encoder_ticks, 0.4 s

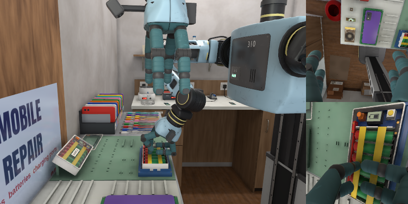R joints 93 10 -119 118 -122 90 116, 387 -56 48, 48 -28 -83, -87 -6 -48, 0, tips 1 -1 133, 19 13 105, -19 12 105, -19 -12 105. L joints 119 62 -93 112 -68 105 -37, 404 251 313, 0 0 -100, 0 -100 0, 112, tips 19 66 131, 19 -66 131, -19 -66 131, -19 66 131. Torso joints 785. Base. Camera 467 616 351, -12 -97 -20, -99 12 1
3111,2159,692,3390,660,3078,3367,0,1,-1,133,19,13,105,-19,12,105,-19,-12,105,3401,2755,989,3327,1269,3247,1625,112,19,66,131,19,-66,131,-19,-66,131,-19,66,131,785,0,0,2048

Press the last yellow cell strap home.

3112,2142,697,3437,676,3106,3419,0,1,0,133,19,13,106,-19,13,106,-19,-13,106,3402,2757,989,3330,1270,3247,1627,112,19,66,131,19,-66,131,-19,-66,131,-19,66,131,786,0,0,2048
